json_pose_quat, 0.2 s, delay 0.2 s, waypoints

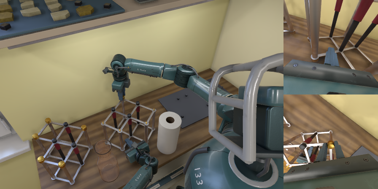R 608 -275 187, 1 0 -100, 26 -97 0, 24. L 494 -144 26, 88 -39 -29, -40 -92 0, 0. Base. Camera 123 308 906, 38 -62 -69, -85 -52 -1
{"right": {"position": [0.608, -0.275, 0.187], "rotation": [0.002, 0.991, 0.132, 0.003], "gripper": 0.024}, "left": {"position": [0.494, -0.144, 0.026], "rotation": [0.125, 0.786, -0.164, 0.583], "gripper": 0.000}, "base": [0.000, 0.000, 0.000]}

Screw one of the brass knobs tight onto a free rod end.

{"right": {"position": [0.608, -0.275, 0.186], "rotation": [0.000, 0.992, 0.124, 0.002], "gripper": 0.039}, "left": {"position": [0.494, -0.142, 0.017], "rotation": [0.121, 0.794, -0.165, 0.573]}, "base": [0.000, 0.001, 0.000]}
